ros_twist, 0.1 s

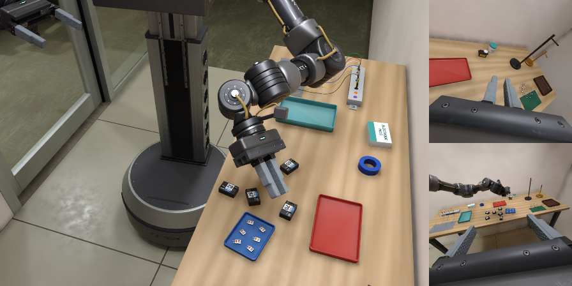R 429 -104 364, 24 93 -28, 97 -22 10, 110. L 649 447 190, 65 56 -52, 75 -60 29, 15. Camera 1172 436 803, -71 -16 -69, -22 98 -1

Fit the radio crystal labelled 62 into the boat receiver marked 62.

right_twist: {linear: {x: 0.000, y: 0.000, z: 0.000}, angular: {x: 0.00, y: 0.00, z: 0.00}}
right_gripper: {position: 0.110}
left_twist: {linear: {x: 0.022, y: -0.095, z: -0.094}, angular: {x: -0.21, y: 0.32, z: 0.60}}
left_gripper: {position: 0.015}
